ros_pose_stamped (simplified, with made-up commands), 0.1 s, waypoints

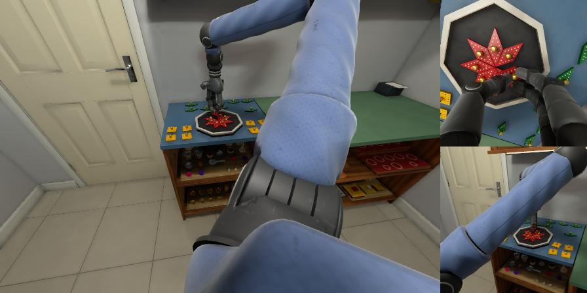R 490 -836 851, 0 0 -100, 86 -50 0, 2, tips 0 -13 176, 15 13 179, -15 9 177. Base. Head -64 39. Camera 90 -85 1271, 34 -69 -63, -90 -44 0
pose: {position: {x: 0.4904, y: -0.8357, z: 0.8511}, orientation: {x: 0.867, y: 0.498, z: 0.000, w: 0.002}}
gripper: {position: 0.0017}
thumb: {thumb_x: 0.0000, thumb_y: -0.0133, thumb_z: 0.1764}
index: {index_x: 0.0152, index_y: 0.0130, index_z: 0.1786}
middle: {middle_x: -0.0152, middle_y: 0.0088, middle_z: 0.1772}
base: {forward: 0.0000, left: 0.0000, turn_left: 0.000}
head: {pan: -1.112, tilt: 0.680}

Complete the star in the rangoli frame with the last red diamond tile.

pose: {position: {x: 0.4919, y: -0.8331, z: 0.8389}, orientation: {x: 0.872, y: 0.490, z: 0.004, w: 0.003}}
gripper: {position: 0.0002}
thumb: {thumb_x: 0.0000, thumb_y: -0.0100, thumb_z: 0.1751}
index: {index_x: 0.0152, index_y: 0.0087, index_z: 0.1772}
middle: {middle_x: -0.0152, middle_y: 0.0089, middle_z: 0.1772}
head: {pan: -1.096, tilt: 0.680}
